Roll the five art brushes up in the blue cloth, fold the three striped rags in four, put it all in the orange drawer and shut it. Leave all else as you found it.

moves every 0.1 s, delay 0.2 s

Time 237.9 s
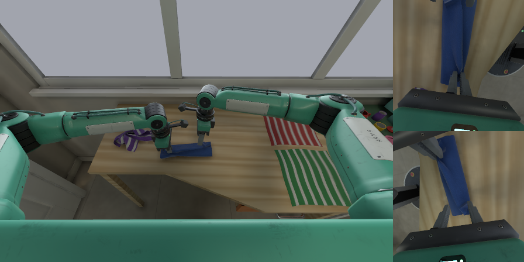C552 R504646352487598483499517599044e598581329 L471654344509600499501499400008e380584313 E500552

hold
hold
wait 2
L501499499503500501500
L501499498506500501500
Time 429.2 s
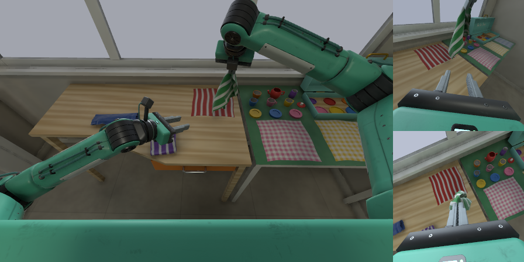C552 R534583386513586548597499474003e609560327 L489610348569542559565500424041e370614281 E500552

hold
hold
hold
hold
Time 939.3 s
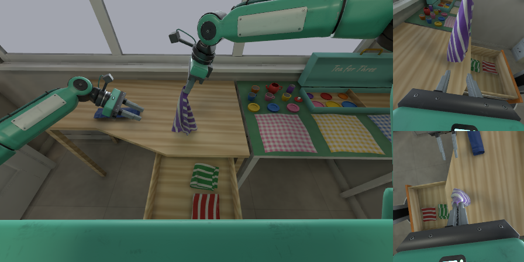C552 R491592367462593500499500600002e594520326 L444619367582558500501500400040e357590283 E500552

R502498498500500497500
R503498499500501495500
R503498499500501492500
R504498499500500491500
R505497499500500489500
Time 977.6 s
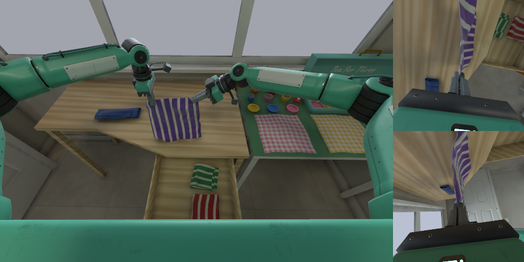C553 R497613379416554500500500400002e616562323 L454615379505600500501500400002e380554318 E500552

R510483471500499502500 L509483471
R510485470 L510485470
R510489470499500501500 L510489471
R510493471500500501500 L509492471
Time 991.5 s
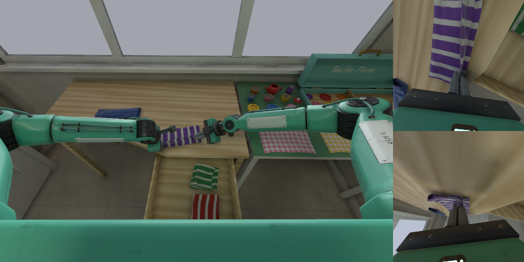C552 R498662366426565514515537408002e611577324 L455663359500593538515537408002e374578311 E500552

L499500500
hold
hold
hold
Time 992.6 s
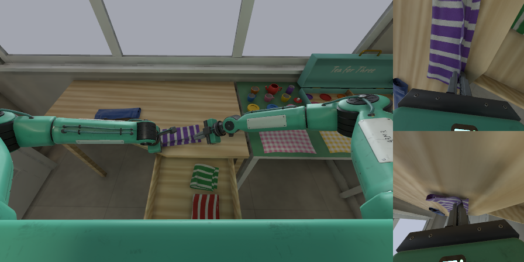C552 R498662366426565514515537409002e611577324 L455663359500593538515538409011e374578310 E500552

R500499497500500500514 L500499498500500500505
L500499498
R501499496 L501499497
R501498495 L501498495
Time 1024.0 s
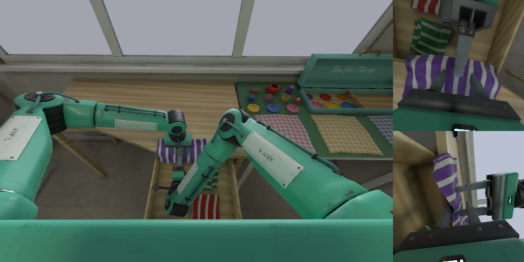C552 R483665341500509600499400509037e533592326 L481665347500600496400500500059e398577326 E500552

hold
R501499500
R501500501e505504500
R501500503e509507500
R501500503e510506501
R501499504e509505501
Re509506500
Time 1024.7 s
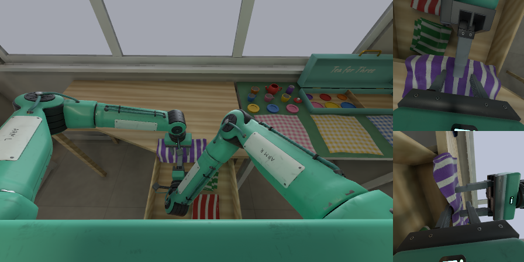C552 R483666342500509600500400509037e535594327 L481665347500600496400500500059e398577327 E500552

R501499501
R501500500
hold
hold
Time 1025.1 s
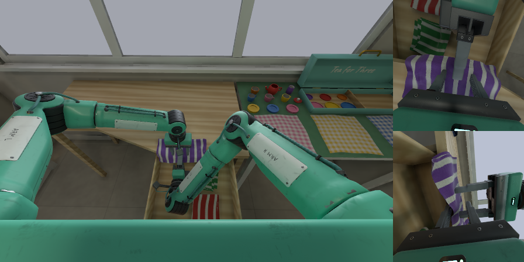C552 R483666343500509600500400509037e538596327 L481665347500600496400500500059e398577326 E500552

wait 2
R500499499500500500493e504503500
R500498498500500500487e507505500
Re509507499
R501498498501500500495
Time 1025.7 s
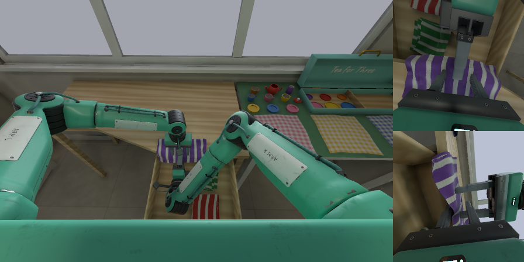C552 R483666343500509600500400509024e539597326 L481665347500600496400500500059e398577327 E500552

R501498498e508507499
Re509507499
hold
hold
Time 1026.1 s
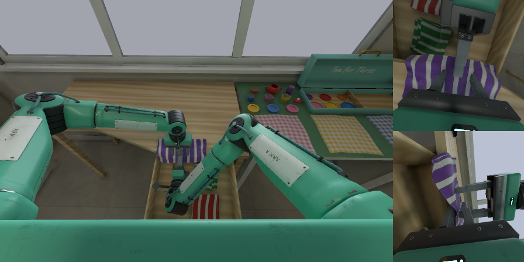C552 R483665342500509600499400509019e542600326 L481665347500600496400500500059e398577327 E500552

hold
R501499498500500500494
Re506504500
hold
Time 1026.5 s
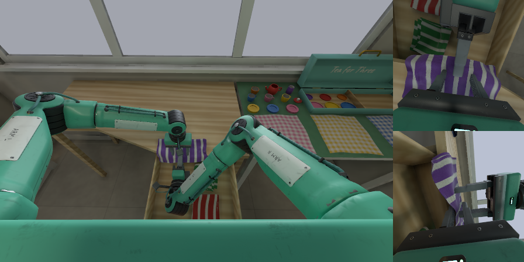C552 R483665342500509600499400509013e542600326 L481665347500600496400500500059e398578326 E500552

hold
hold
R500499499500500500495e504503499
Re507505499
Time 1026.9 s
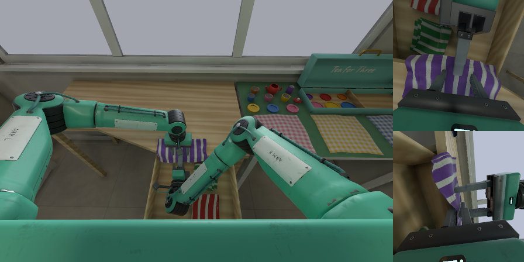C552 R483665342500509600499400509006e544601326 L481665347500600496400500500059e398577326 E500552

hold
hold
hold
R501500500500500501495
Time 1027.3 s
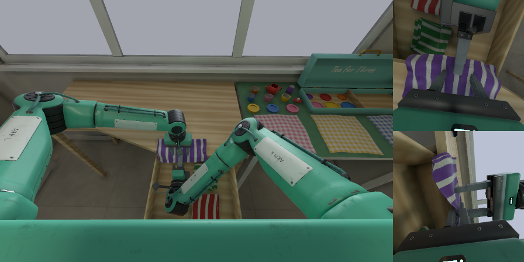C552 R483665342500509600499400509006e545602325 L481665347500600496400500500059e398577326 E500552

Re507505498
hold
hold
hold
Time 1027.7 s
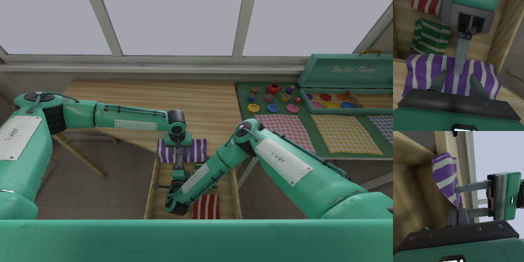C552 R483665342500509600500400509003e547604325 L481665347500600496400500500059e398578326 E500552

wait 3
L500498499
L500493500500500500497
L501490502
L501489503501499501500
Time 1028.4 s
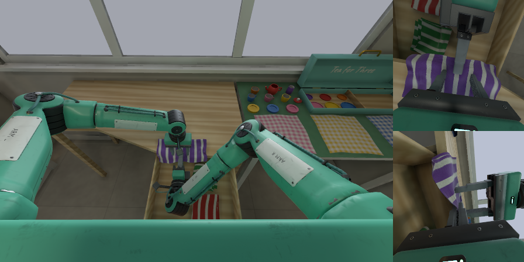C552 R483665342500509600500400509003e547604325 L481665347500600496400500500059e397577326 E500552

L501491506
L502493510500500500495
L502496515
R500499499 L502496518500500500497
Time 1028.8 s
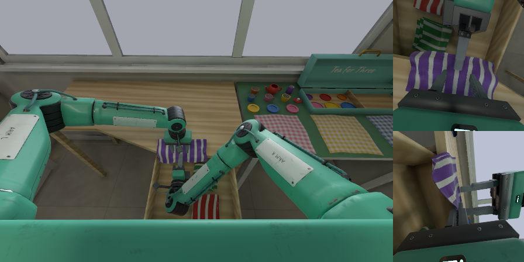C552 R483665342500509600500400509003e547604325 L481661349500600497400500499050e398575327 E500552

L502496519
L502497518501500500497
L501498514
L501499510500500500500
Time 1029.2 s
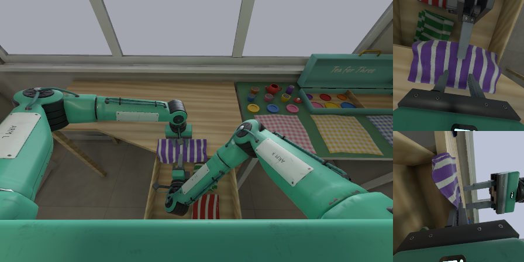C552 R483665342500509600500400509003e547604325 L482660358500600497400500500045e400575328 E500552

L501501506
L501504503
L500508501
L500510500500500500497
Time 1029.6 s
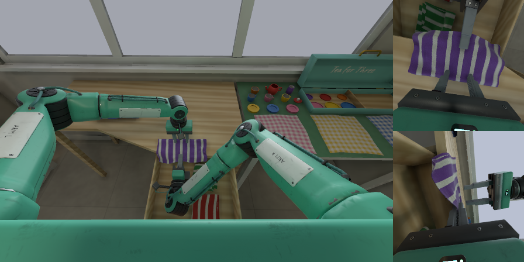C552 R483665342500509600500400509003e547604325 L482660361500600496400500500045e401576328 E500552

L501508500
L501506500
hold
hold
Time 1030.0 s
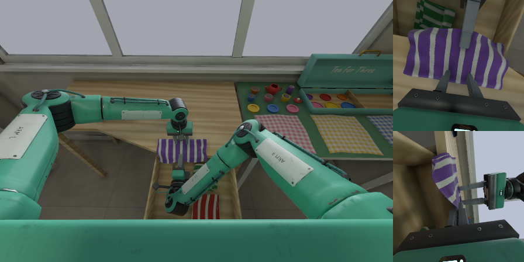C552 R483665342500509600500400509003e547604325 L482664361500600496400500500042e402578328 E500552

hold
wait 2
L500500499
L501501499
L501503499
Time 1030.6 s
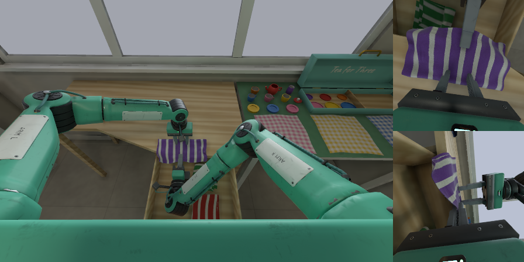C552 R483665342500509600500400509003e547604325 L482665361500600496400500500042e402578328 E500552

L501503499
L500503499
hold
hold
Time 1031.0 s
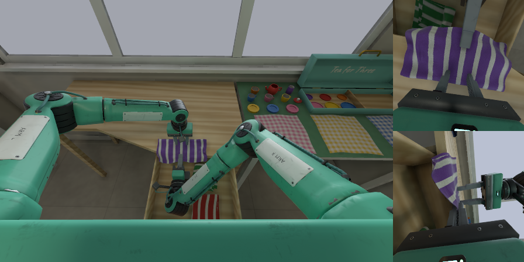C552 R483665342500509600500400509003e547604325 L482665362500600496400500500042e403578328 E500552

hold
L500503499500500500490
hold
hold
L501502499
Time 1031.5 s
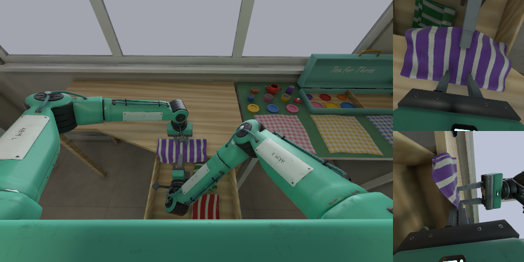C552 R483665342500509600500400509003e547604325 L482665362500600497400500500032e403578328 E500552

L501502499500500500490
hold
L500502498500500500497
hold
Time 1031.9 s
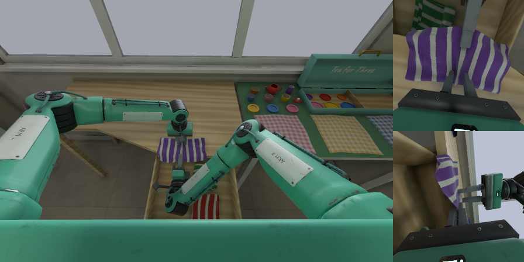C552 R483665342500509600500400509003e547604325 L482665362500600497400500500022e403578328 E500552

L500503499500500500490
hold
L500502499
hold
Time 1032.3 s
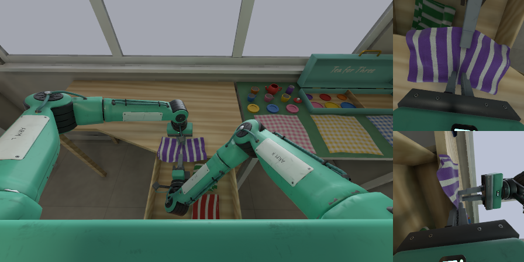C552 R483665342500509600500400509003e547604325 L482665362500600497400500500012e402578328 E500552

L500503499500500500494
L500502499500500500494
hold
L500503499
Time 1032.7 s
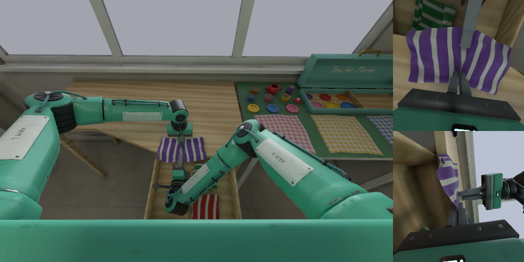C552 R483665342500509600500400509003e547604325 L482665362500600497400500500006e402578328 E500552

hold
L500502499
hold
hold
hold
L500503499
hold
hold
L500502499
hold
hold
hold
L500503499
hold
hold
L500502499
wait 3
L500503499
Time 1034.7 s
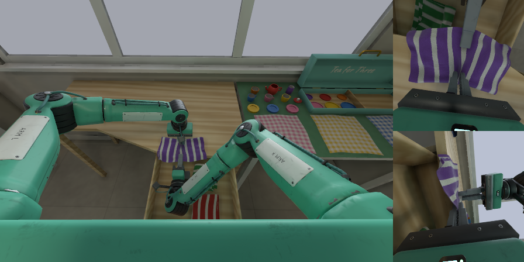C552 R483665342500509600500400509003e547604325 L482665362500600497400500500006e402579328 E500552

hold
L500502499
hold
hold
hold
L500503499
hold
hold
L500502499
hold
hold
hold
L500503499
hold
hold
L500502499
hold
hold
hold
L500503499
hold
hold
L500502499
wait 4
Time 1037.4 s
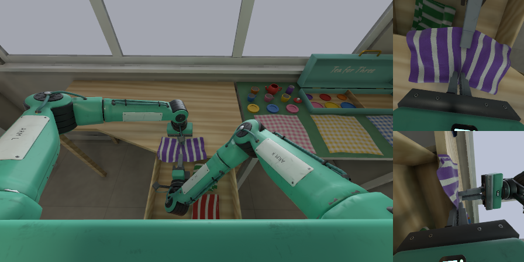C552 R483665342500509600500400509003e547604325 L482665362500600497400500500006e402579328 E500552

hold
R501497499e505503500 L500501499
R501495499e509504500 L500499498
R501492499e510503500 L500496498
R500490499e509501501 L500492499499500501490
R500488499500500500500e510500501 L500490499
R501487499e510499502 L501489499500500500500
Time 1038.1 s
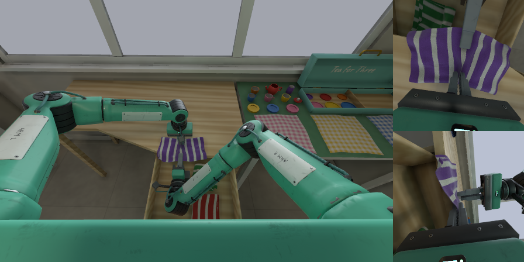C552 R483663342500509600500400509003e550605325 L482664361500600497400500500005e402578328 E500552

R501487499499500500500e510499502 L501489499
R501488499e510500501 L501490499
R500488500e509501500 L500490499
R500490499e508503499 L500491499
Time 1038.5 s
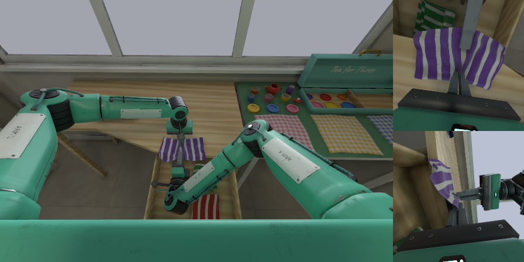C552 R483658342500510599500401510003e554604325 L482660361500600496400500499004e401575328 E500552

R500493499500500500500e508504499 L500493499
R501495499e507504498 L501496499
Re505503499 L501498499
hold
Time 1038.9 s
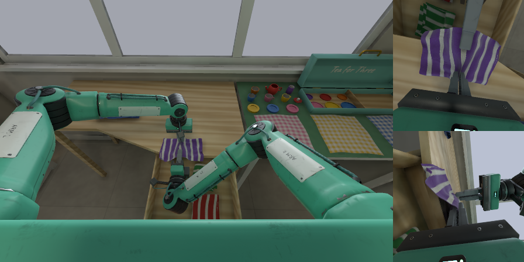C552 R483654343500511599500401511003e557606325 L482657361500600496400500499004e401574328 E500552

hold
hold
hold
R500495499e504501500 L501495499
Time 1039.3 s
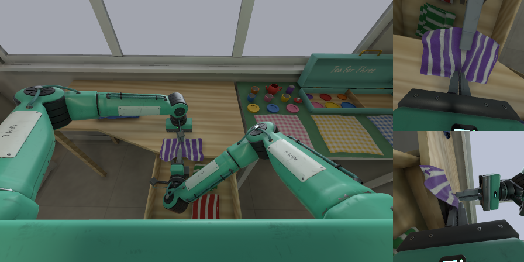C552 R483654343500511599500401511003e557606325 L482657361500600496400500499004e401574328 E500552

R500491499e507502499 L501491500
R501487499499499500500e511504498 L500486500
R501485499e514505497 L500484500500499500500
R500482498e515507496 L500482500
R500481499500499500500e514507496 L500481500
